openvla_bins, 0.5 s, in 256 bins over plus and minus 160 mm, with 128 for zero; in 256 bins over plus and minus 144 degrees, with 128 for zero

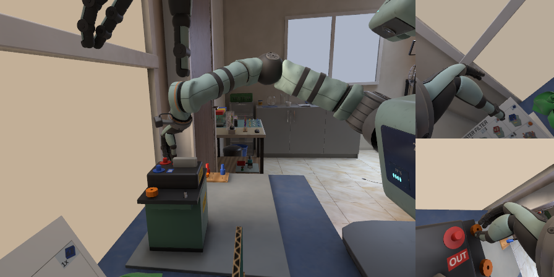R -107 56 732, 4 98 22, -52 -16 84, 15, tips 12 26 105, 20 53 105, 6 55 107. L -72 -89 262, -30 92 26, 94 33 -7, 81, tips 13 10 103, 18 -89 104, 3 -90 105. Base. Camera 413, -4 -98 -22

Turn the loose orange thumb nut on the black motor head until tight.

129 129 128 125 73 116 46 128 128 128 128 128 128 128 126 127 128 128 128 128 128 128 255 128 128 128 128 128 128 128 128 128 128 128 128
